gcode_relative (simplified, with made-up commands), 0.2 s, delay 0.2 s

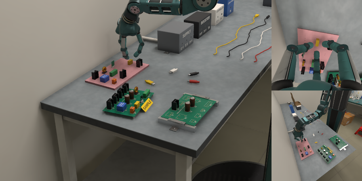R 524 -56 54, 0 0 -100, -81 59 0, 28, tips 0 -20 152, 23 13 153, -17 10 152. Base. Camera -13 1522 763, 27 -84 -47, -96 -29 -4

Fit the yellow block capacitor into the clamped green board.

G91 G1 X-0.1 Y0.1 Z-9.6 A0.0 B0.0 C0.0 S28.9
